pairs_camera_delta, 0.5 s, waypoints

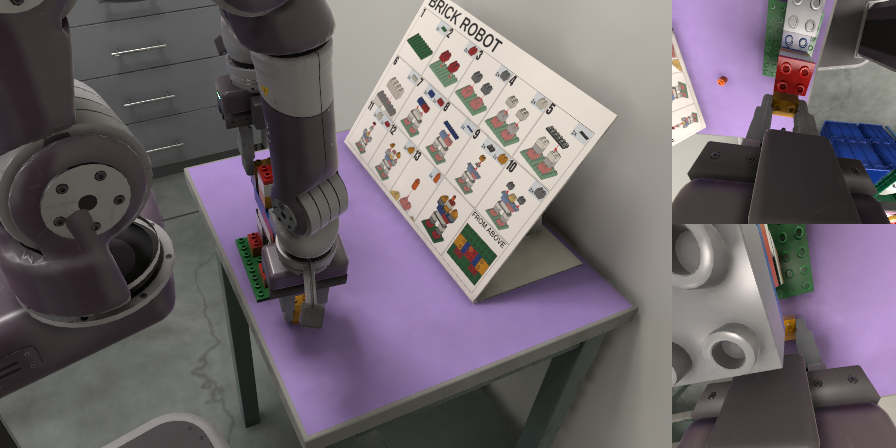R -45 107 822, -8 60 80, 95 -18 23, 30. L -98 -87 839, -2 74 67, -94 22 -27, 30. Base. Camera 649, 2 -75 -67

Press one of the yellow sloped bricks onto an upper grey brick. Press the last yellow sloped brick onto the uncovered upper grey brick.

R: position x=+0 y=+1 z=+0 rotation rx=-0.1 ry=-0.4 rz=-0.1 grip=-10 | L: position x=+0 y=+0 z=+0 rotation rx=+0.0 ry=-0.3 rz=-0.4 grip=+11 | base forward=+0 left=+0 turn_left=+0.0
